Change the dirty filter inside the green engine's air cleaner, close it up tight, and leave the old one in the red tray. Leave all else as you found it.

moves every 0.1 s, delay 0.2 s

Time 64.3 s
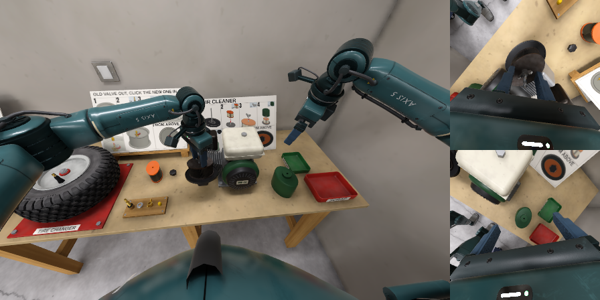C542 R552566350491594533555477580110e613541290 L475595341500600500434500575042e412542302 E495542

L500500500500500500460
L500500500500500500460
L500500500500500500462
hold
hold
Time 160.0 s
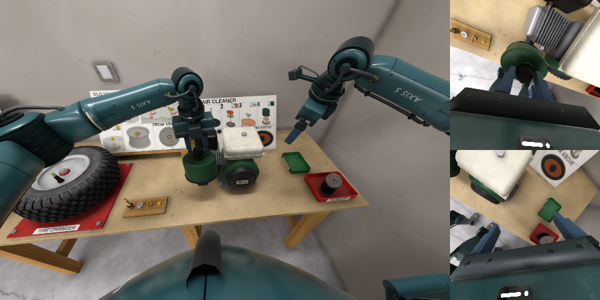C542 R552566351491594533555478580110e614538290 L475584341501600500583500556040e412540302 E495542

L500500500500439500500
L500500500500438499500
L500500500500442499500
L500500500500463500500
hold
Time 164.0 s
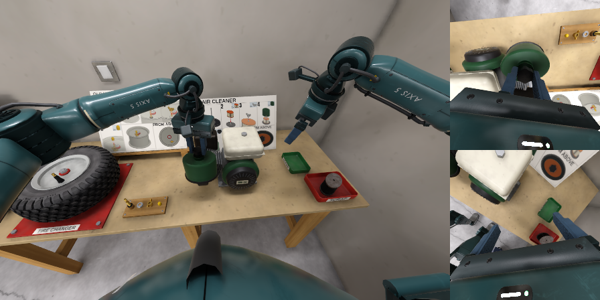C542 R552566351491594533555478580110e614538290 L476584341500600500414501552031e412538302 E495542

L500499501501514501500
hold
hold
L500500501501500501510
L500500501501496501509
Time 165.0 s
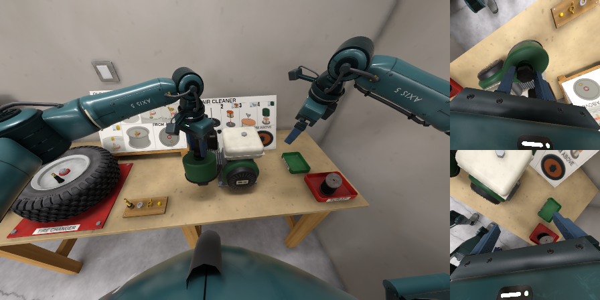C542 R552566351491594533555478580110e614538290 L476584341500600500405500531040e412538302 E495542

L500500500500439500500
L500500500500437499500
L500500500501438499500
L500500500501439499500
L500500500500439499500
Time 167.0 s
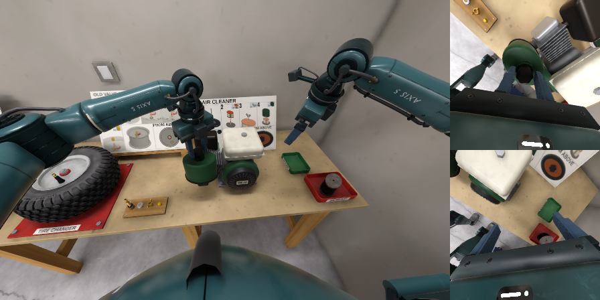C542 R552566351491594533555478580110e614538289 L475585341500600501559499581040e412541302 E495542

L500500500500443499500
L500500500500463499500
L500500500500486500500
hold
hold
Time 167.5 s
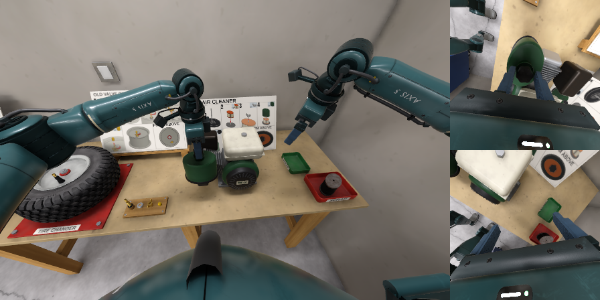C542 R552566351491594533555478580110e614538289 L476585341500600500475500597040e413541302 E495542

L500500500500500500461
hold
hold
hold
L500500500500504500500
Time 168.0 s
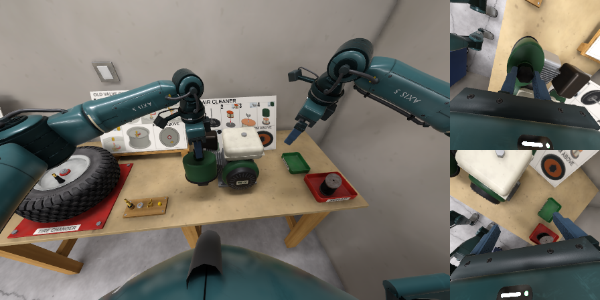C542 R552566351491594533555478580110e614538290 L476585341500600500474500597031e413541302 E495542

L500500500500525500500
L500500500500548500500
L500500500500559501500
L500500500500561501500
L500500501500562501500
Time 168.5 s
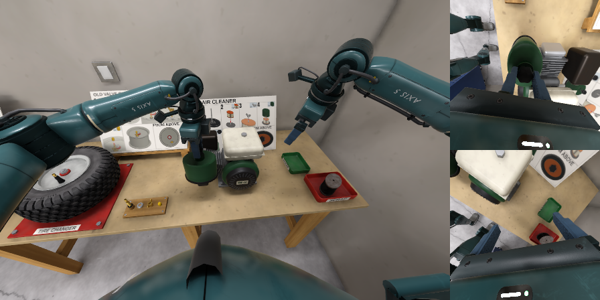C542 R552566351491594533555478580110e614538289 L476585341500600500530500595031e412541302 E495542

L500500501500562501500
L500500501500562501500
L500500501500561501500
L500500501500562501500
L500500501500562502500
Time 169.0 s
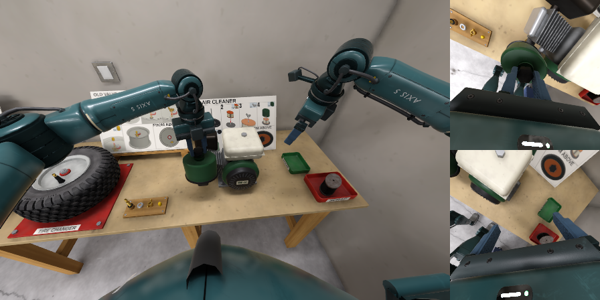C542 R552566351491594533555478580110e614538290 L476585341501600500600499502031e412540302 E495542

L500500501500562502500
L500500501500562501500
L500500501500562501500
L500500501501562501500
L500500501501562501500
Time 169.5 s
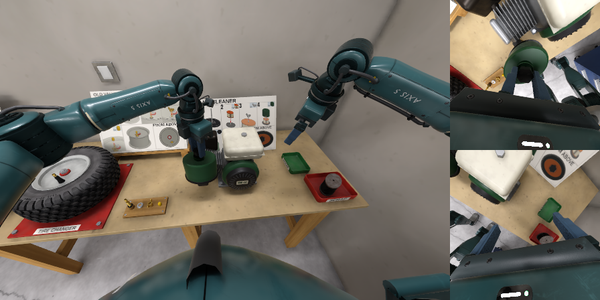C542 R552566351491594533555478580110e614538290 L475585341500600499545499411031e412540302 E495542

L500499501501562501500
L500499500501562501500
L500499500500562501500
L500499500500562501500
L500499500500562501500
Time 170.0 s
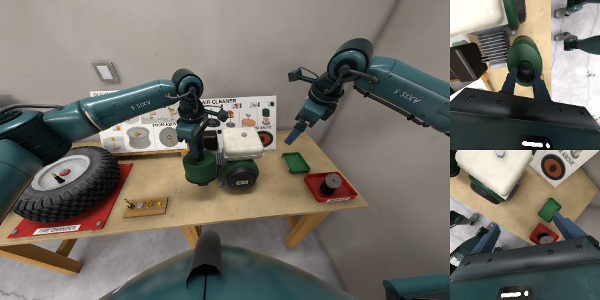C542 R552566351491594533555478580110e614538289 L475585341500600500449500414031e412539302 E495542

L500499500500561501500
L500499500500562501500
L500499500500562501500
L500499500500562501500
L500499500500562501500
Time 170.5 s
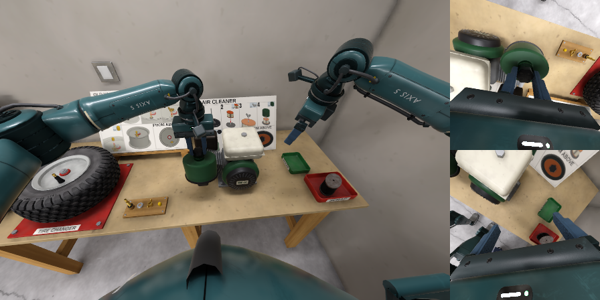C542 R552566351491594533555478580110e614538289 L475585341500600500400500509031e412539302 E495542

L500499500500557502500
L500499500500536502500
L500499500500514501500
hold
hold
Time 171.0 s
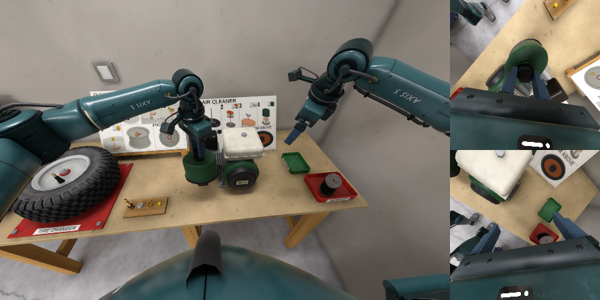C542 R552566351491594533555478580110e614538289 L476585341500600499436501577031e412538302 E495542

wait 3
L500498500
hold
hold
L500499500501500501510
L500499500501496501508
L500500500500475500500
L500501500500453499500
L500501500500441499500
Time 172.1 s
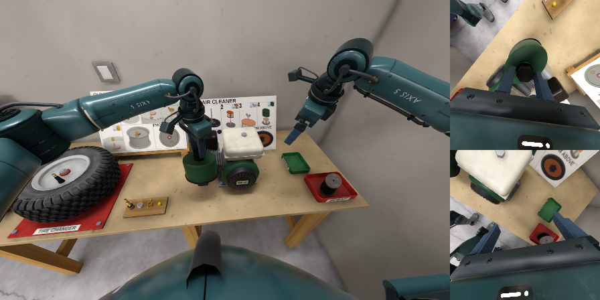C542 R552566351491594533555478580110e614538290 L476584341500600500432500573039e412538302 E495542

L500500500500439500500
L500500500500438500500
L500500500500437499500
L500500500500439499500
L499500500500438499500
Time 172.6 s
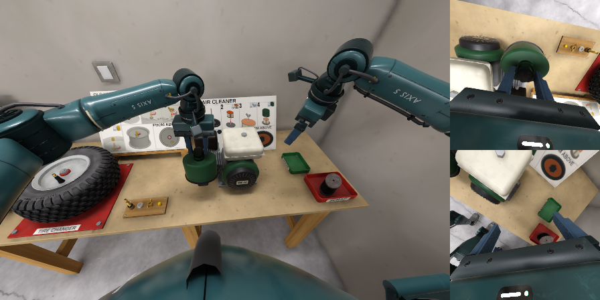C542 R552566351491594533555478580110e614538289 L476585341500600500407500464039e413539302 E495542

L500500500500438499500
L500500500500438499500
L500500500500438500500
L500500500500438500500
L500500500501438499500
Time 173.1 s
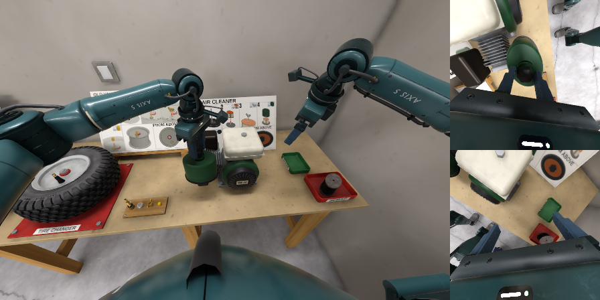C542 R552566351491594533555478580110e614538289 L475585341500600499481500402039e413539302 E495542

L500500500501438499500
L500500500500439499500
L500501500500438500500
L500501500500438500500
L500500500500438499500
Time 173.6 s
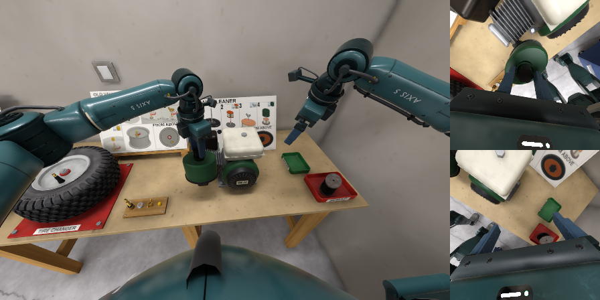C542 R552566351491594533555478580110e614538289 L475585341500600500587500450039e412540302 E495542

L500499500500439499500
L500500500500439500500
L501500500500438500500
L500500500500438499500
L500500500500439499500
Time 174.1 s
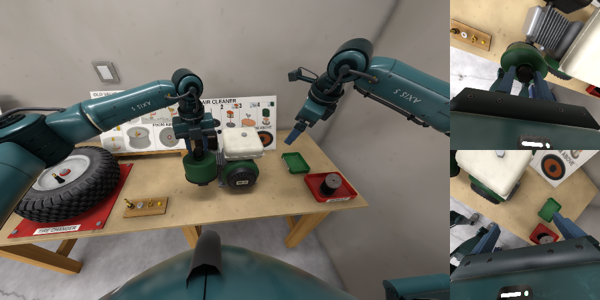C542 R552566351491594533555478580110e614538289 L475585341500600500588500547039e413541302 E495542

L499500499500438500500
L500500499500438500500
L500500500500442499500e501498501
L500500500500462499500
L500500500500486500500
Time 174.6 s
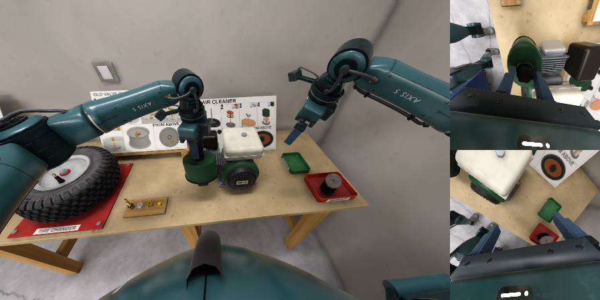C542 R552566351491594533555478580110e614538289 L476584341500600500486500599039e413541302 E495542

hold
L500500500
hold
hold
hold
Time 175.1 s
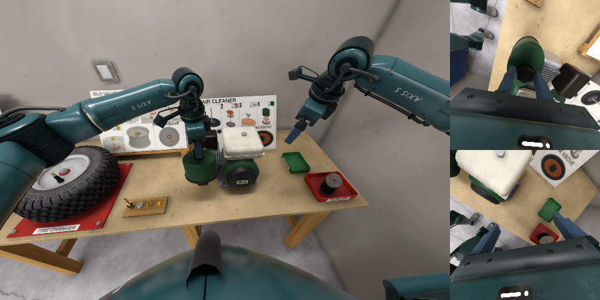C542 R552566351491594533555478580110e614538290 L475584341500600500474500597039e413540302 E495542

L500501500
hold
hold
hold
L500500500500500500461
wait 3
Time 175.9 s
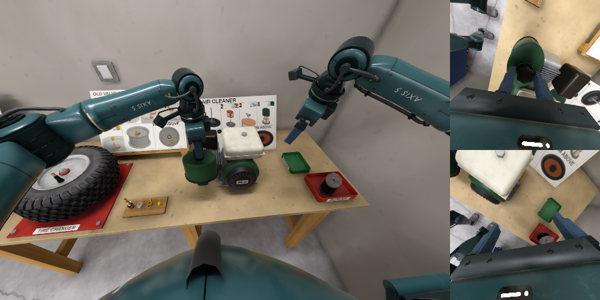C542 R552566351491594533555478580110e614538290 L475584341500600500474500597032e413541302 E495542

hold
hold
L500500500500513500500
L500500500500537500500
L500500500500555501500
L500500500500560501500
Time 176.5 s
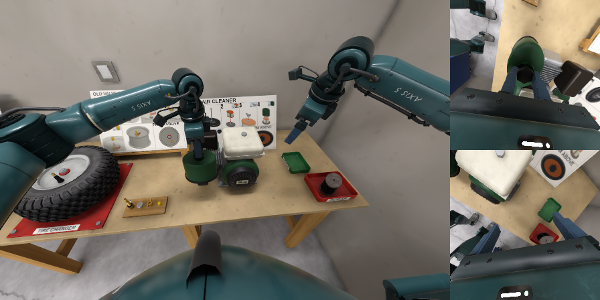C542 R552566351491594533555478580110e614538290 L475584341500600500509500600031e412540302 E495542

L500499501500562501500
L500499501500562501500
L500499501500562501500
L500499500500562501500
L500499500500562501500
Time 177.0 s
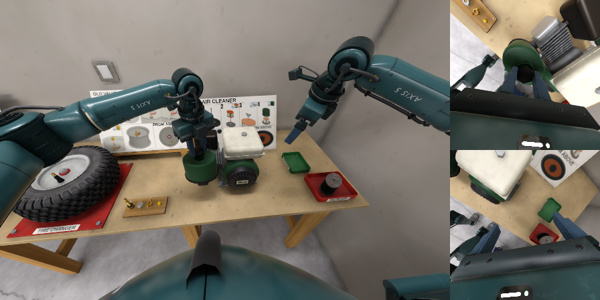C542 R552566351491594533555478580110e614538290 L475584341501600500593499536031e412540302 E495542

L500499500500563501500
L500499501500562501500
L500499501500561502500
L500499501501561502500
L500499500501562501500
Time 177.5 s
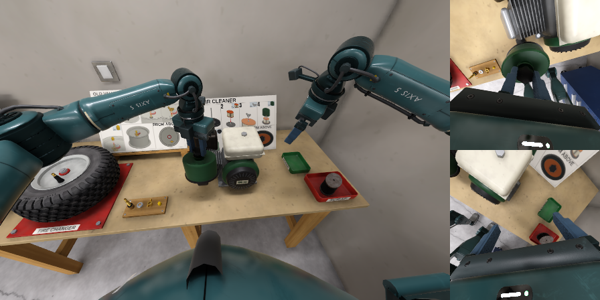C542 R552566351491594533555478580110e614538290 L475584341501600499580499440031e412539302 E495542

L500499500501562501500
L500499500500562501500
L500499501500561501500
L500499501500562501500
L500499501500562500500
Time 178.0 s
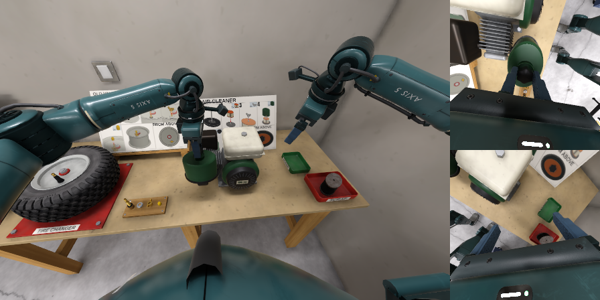C542 R552566351491594533555478580110e614538290 L475584341500600499469499405031e413539302 E495542

L500499500500561500500
L500499500500561501500
L500499500500562501500
L500499501500562501500
L500499501500562501500
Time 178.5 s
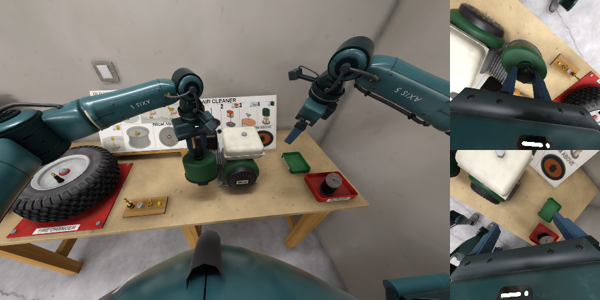C542 R552566351491594533555478580110e614538290 L475584341500600500403500475031e412538302 E495542

L499499501500561501500
L499499501500562502500
L500499501501548502500
L500499501501524501500
hold
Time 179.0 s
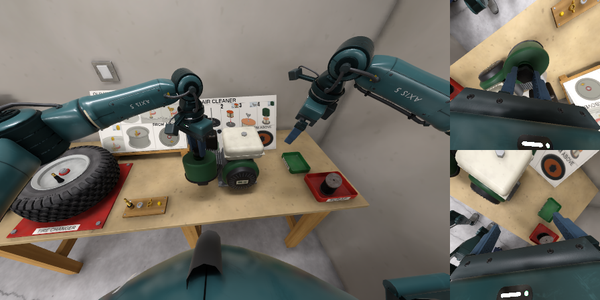C542 R552566351491594533555478580110e614538290 L475584341500600500434501575031e412538302 E495542

hold
L499499501501500501510
L499500501501496501508
L500501500500475500500
L501501499500453499500
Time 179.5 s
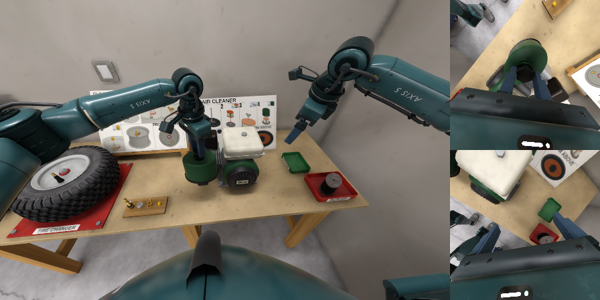C542 R552566351491594533555478580110e614538290 L475584341500600500431500572039e412538302 E495542

L500500499500443499500
L500500500500442500500
L500500500500444500500
L500500500500444499500
L500500500500442499500
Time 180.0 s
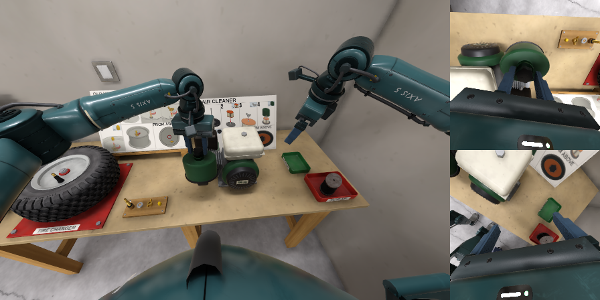C542 R552566351491594533555478580110e614538290 L475584341499600500402499480039e413538302 E495542

L500500500500443499500
L500500500500443499500
L500500500500443499500
L500500500500444500500
L500500500500444500500
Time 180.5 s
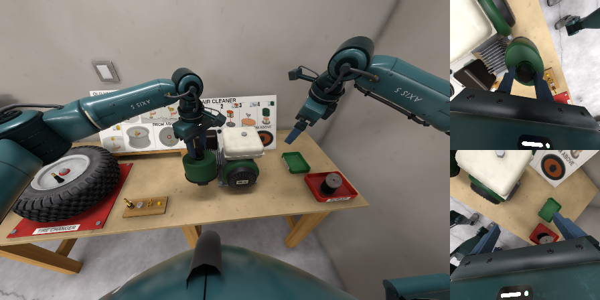C542 R552566351491594533555478580110e614538290 L475584341500600500458500409039e412539302 E495542

L500500500501443500500
L500500500501443499500
L500500500500443499500
L500500500500444499500
L500501500500443500500
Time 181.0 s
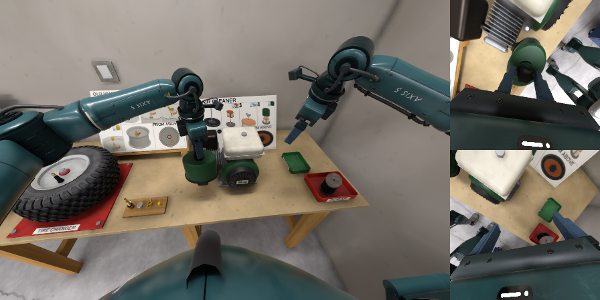C542 R552566351491594533555478580110e614538290 L475584341500600500565500424039e412540302 E495542

L500500500500443500500
L500500500500443499500
L500500500500443499500
L500500500500443500500
L500500500500443500500
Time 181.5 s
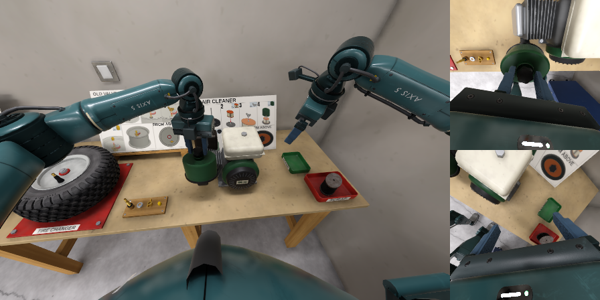C542 R552566351491594533555478580110e614538290 L475584341500600500598500518039e412540302 E495542

L500500500500444499500
L500500500500447499500
L500500500500466500500
hold
hold
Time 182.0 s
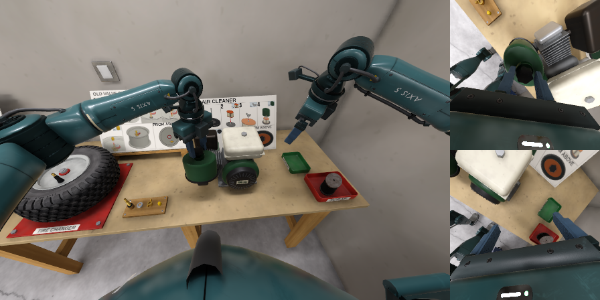C542 R552566351491594533555478580110e614538290 L475584341500600500555500584039e413541302 E495542

L500500500500500500500
hold
hold
L500500500500500500461
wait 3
L500500500500504500500
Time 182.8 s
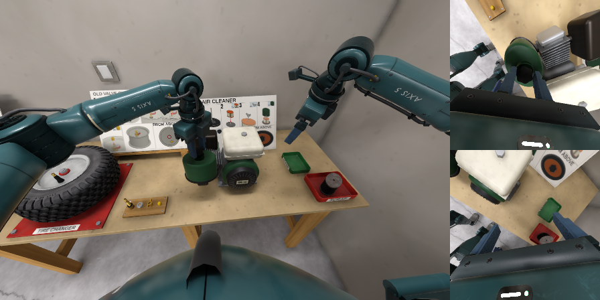C542 R552566351491594533555478580110e614538290 L475585341500600500554500584031e413541302 E495542

L500500500500522500500
L500500500500541500500
L500500500500551501500
L500500500500553501500
L500500500500553501500
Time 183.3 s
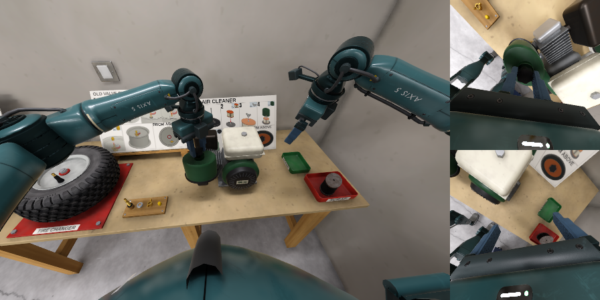C542 R552566351491594533555478580110e614538290 L475585341500600500583500556031e412541302 E495542

L500500500500553501500
L500499500500553501500
L500499500500553501500
L499499500501553501500
L499499500501554501500
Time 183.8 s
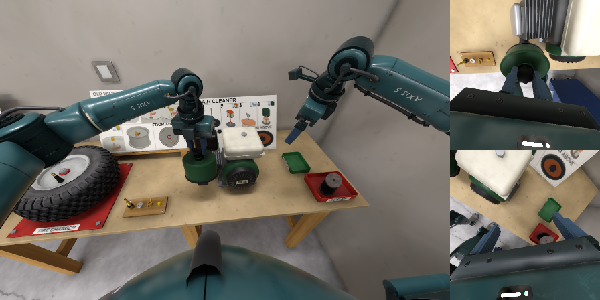C542 R552566351491594533555478580110e614538289 L476585341501600499589499455031e412540302 E495542

L499499500501553502500
L499499500501553502500
L499499500501553501500
L499499500501553501500
L499499500501553501500
